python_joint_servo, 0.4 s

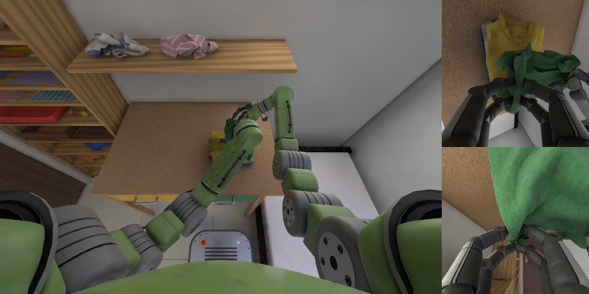R joints 6 32 22 47 83 -116 -137, 662 -79 996, 12 69 -71, -99 9 -7, 2, tips 19 -10 145, 18 8 144, -18 6 143, -18 -4 143. L joints -41 2 41 74 23 -118 -104, 525 -88 985, 45 0 -89, 89 0 45, 1, tips 18 11 145, 18 -6 142, -18 -7 143, -18 10 144. Torso joints 784. Base. Head 0 57. Camera 104 -2 1617, 54 0 -84, 0 -100 0
right.servo_j([0.098, 0.553, 0.385, 0.814, 1.455, -2.024, -2.395])
right.gripper.move(0.002)
right.move_thumb(0.019, -0.010, 0.145)
right.move_index(0.018, 0.008, 0.144)
right.move_middle(-0.018, 0.006, 0.143)
right.move_ring(-0.018, -0.004, 0.143)
left.servo_j([-0.713, 0.031, 0.717, 1.295, 0.393, -2.057, -1.823])
left.gripper.move(0.001)
left.move_thumb(0.018, 0.011, 0.145)
left.move_index(0.018, -0.006, 0.142)
left.move_middle(-0.018, -0.007, 0.143)
left.move_ring(-0.018, 0.010, 0.144)
torso.move(0.784)
base.move(0.000, 0.000, 0.000)
head.move(-0.001, 1.000)

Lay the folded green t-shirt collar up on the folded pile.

right.servo_j([0.050, 0.567, 0.351, 0.804, 1.380, -1.957, -2.411])
right.gripper.move(0.000)
right.move_thumb(0.019, 0.012, 0.133)
right.move_index(0.018, -0.021, 0.126)
right.move_middle(-0.018, -0.020, 0.127)
right.move_ring(-0.018, 0.022, 0.126)
left.servo_j([-0.670, -0.006, 0.708, 1.315, 0.408, -2.034, -1.866])
left.gripper.move(0.000)
left.move_thumb(0.018, -0.011, 0.133)
left.move_index(0.018, 0.019, 0.127)
left.move_middle(-0.018, 0.020, 0.126)
left.move_ring(-0.018, -0.020, 0.126)
